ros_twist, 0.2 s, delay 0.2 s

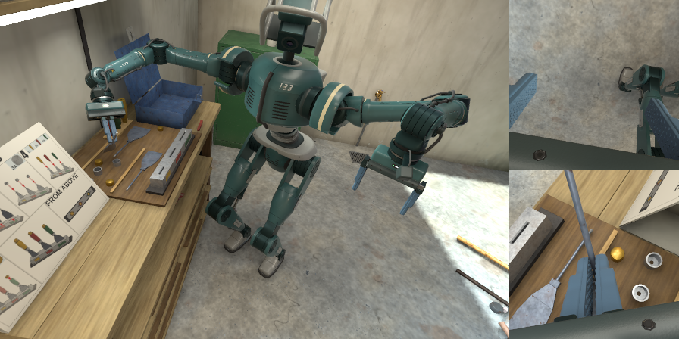R 522 -333 915, 29 64 -71, 94 -33 8, 5. L 310 471 1044, 0 0 -100, 0 -100 0, 110. Base. Camera 937 474 1481, -68 -40 -61, -59 80 13

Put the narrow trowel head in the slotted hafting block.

right_twist: {linear: {x: -0.049, y: 0.098, z: 0.061}, angular: {x: 0.50, y: -0.03, z: 0.51}}
right_gripper: {position: 0.000}
left_twist: {linear: {x: 0.000, y: 0.000, z: 0.000}, angular: {x: 0.00, y: 0.00, z: 0.00}}
left_gripper: {position: 0.110}
cmd_vel: {linear: {x: 0.000, y: 0.000}, angular: {z: 0.00}}
